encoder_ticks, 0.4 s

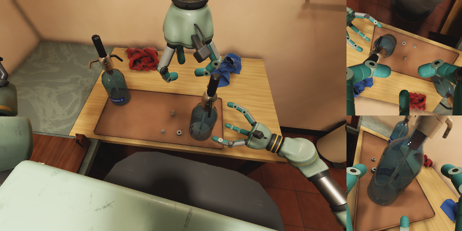R joints 11 44 -33 109 -81 40 -172, 437 -92 942, 35 91 -20, 94 -35 2, 131, tips 0 -74 146, 63 37 147, -63 37 147. L joints 122 24 -99 114 -93 100 -160, 389 66 1197, 0 0 -100, -82 57 0, 47, tips 0 32 133, 27 -16 133, -27 -15 133. Torso joints 448. Base. Head 14 57. Camera 92 18 1470, 53 13 -84, 25 -97 0
2168,2546,1673,3284,1125,2509,89,131,0,-74,146,63,37,147,-63,37,147,3436,2325,923,3341,995,3188,226,47,0,32,133,27,-16,133,-27,-15,133,448,0,0,2048,2210,2696

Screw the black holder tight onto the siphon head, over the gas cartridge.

2157,2563,1685,3302,1133,2509,92,132,0,-74,146,64,37,147,-64,38,147,3438,2327,923,3342,997,3191,223,47,0,33,133,27,-16,132,-27,-16,132,448,0,0,2048,2210,2696
